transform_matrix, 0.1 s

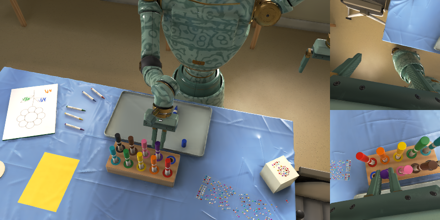R 692 -66 144, 50 -1 -86, -1 -100 0, 18. L 363 440 303, 0 0 -100, 0 -100 0, 110. Base. Camera 1195 73 1046, -58 -13 -80, -23 97 1
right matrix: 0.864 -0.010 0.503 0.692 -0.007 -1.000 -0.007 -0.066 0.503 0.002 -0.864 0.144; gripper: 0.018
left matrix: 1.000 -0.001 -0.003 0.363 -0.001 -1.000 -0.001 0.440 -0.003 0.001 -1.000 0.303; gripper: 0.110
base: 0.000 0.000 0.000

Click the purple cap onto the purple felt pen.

right matrix: 0.863 -0.010 0.505 0.691 -0.007 -1.000 -0.008 -0.066 0.505 0.003 -0.863 0.145; gripper: 0.000
left matrix: 1.000 -0.001 -0.002 0.363 -0.001 -1.000 -0.001 0.440 -0.002 0.001 -1.000 0.304
